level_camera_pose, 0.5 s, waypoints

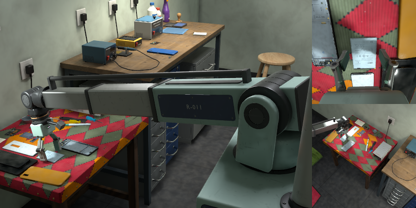R -399 781 1353, 19 98 -9, -43 0 -90, 73. Base. Camera 797, 0 39 92, 100 0 0
R400695588519598491457500410073 B500500500

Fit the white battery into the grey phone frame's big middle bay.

R400695588518598491457500410059
